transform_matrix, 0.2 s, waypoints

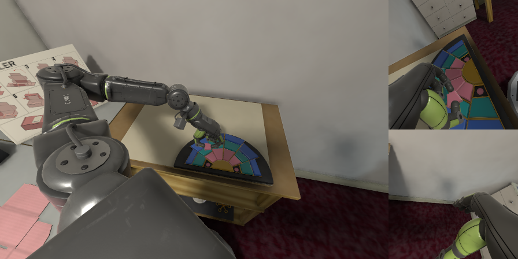R 520 -205 257, 0 0 -100, 100 0 0, 96, tips 15 -12 123, 21 106 124, 4 106 125, -13 107 122, -28 104 102. L 341 242 69, -13 -11 -98, -65 76 0, 10, tips 18 -29 107, 18 -63 108, 6 -45 63, -10 -43 56, -22 -42 51. Base. Head 44 49. Camera 77 55 537, 47 46 -75, 70 -72 0
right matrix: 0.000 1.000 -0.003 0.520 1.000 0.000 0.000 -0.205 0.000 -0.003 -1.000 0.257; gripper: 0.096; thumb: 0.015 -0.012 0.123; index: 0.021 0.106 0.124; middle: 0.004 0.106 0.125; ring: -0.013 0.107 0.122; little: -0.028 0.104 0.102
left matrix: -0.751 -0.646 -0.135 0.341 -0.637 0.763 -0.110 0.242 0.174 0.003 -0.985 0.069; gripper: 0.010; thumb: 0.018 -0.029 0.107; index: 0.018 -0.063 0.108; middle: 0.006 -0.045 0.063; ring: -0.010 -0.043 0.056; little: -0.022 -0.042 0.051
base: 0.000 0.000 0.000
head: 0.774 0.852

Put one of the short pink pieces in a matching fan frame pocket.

right matrix: 0.000 1.000 -0.001 0.520 1.000 0.000 0.000 -0.205 0.000 -0.001 -1.000 0.257
left matrix: -0.883 -0.442 -0.159 0.317 -0.436 0.897 -0.075 0.217 0.175 0.003 -0.985 0.067; gripper: 0.000; thumb: 0.017 -0.035 0.103; index: 0.019 -0.056 0.105; middle: 0.007 -0.044 0.063; ring: -0.011 -0.043 0.055
